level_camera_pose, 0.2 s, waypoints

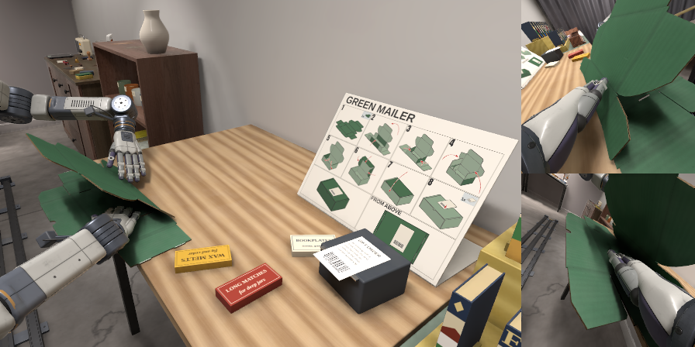R -356 536 690, -19 93 32, -15 -35 92, 30, tips 56 104 74, 27 144 97, 4 153 102, -17 145 97, -40 123 85. L -433 480 961, -23 93 -29, -55 12 83, 29, tips 53 -104 76, 27 -141 99, 5 -154 102, -17 -142 101, -39 -121 88. Base. Camera 1293, 0 44 90, 100 0 0
R411634422481593532485465592030t500500500i500500500m500500500r500500500l500500500 L392620490477593471445512583029t500500500i500500500m500500500r500500500l500500500 B500500500

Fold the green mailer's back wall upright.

R411636422480594527486470594028t500499501m497496504r498487512l499499501 L394619491468588466447512584027t502500499i501503503r499497496l499498497
